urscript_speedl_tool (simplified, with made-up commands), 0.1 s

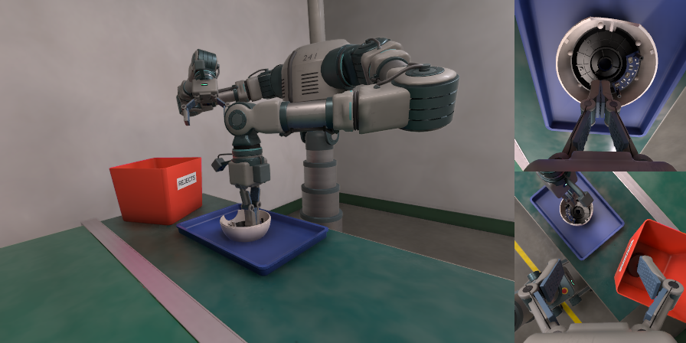R -140 4 759, 6 83 -56, -99 0 -10, 96. L -24 219 559, 1 100 -1, 66 1 75, 0. Camera 264, -1 19 98, 100 6 0

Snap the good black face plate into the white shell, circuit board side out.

right: speedl(in_tool([0.000, 0.000, 0.000, 0.00, 0.00, 0.00]), a=5)
right: rq_move(0)
left: speedl(in_tool([-0.020, 0.001, 0.009, -0.05, -0.01, 0.57]), a=5)
left: rq_move(254)
